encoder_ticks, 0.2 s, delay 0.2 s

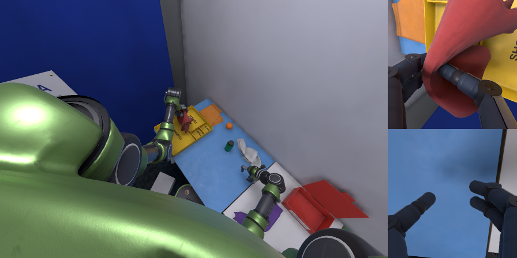R joints 19 -15 98 48 -78 91, 389 -223 92, 6 12 -99, -47 -87 -14, 44, tips 0 -31 145, 12 30 146, -12 30 146. L joints 17 18 84 -9 -110 -49, 589 348 209, 41 -22 -88, -78 42 -47, 3, tips 0 -8 140, 12 -28 146, -12 -29 146. Torso joints 793. Base. Camera 94 28 1001, 45 21 -87, 42 -91 0
2267,1878,3163,2598,1155,3084,44,0,-31,145,12,30,146,-12,30,146,2246,2249,3002,1943,800,1496,3,0,-8,140,12,-28,146,-12,-29,146,793,0,0,2048

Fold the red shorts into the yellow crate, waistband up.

2267,1878,3163,2598,1155,3084,44,0,-31,145,12,31,147,-12,30,146,2240,2279,2956,1960,825,1508,0,0,-20,132,12,-11,141,-12,-14,142,793,0,0,2048
